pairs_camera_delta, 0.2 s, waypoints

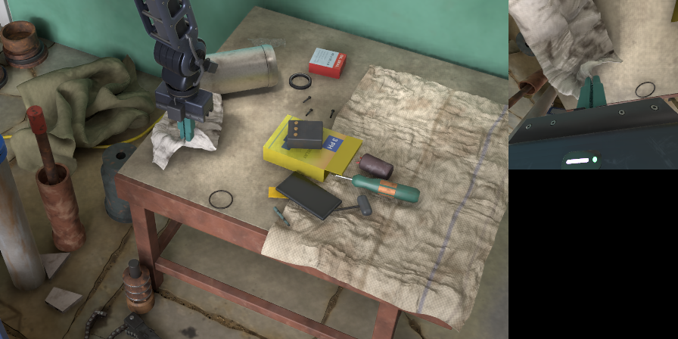R -144 -77 1671, 0 68 74, 91 31 -28, 2. Camera 1246, 0 -68 -74

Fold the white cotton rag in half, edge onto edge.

position x=+47 y=+17 z=+2 rotation rx=+0.0 ry=-0.2 rz=-0.5 grip=-1
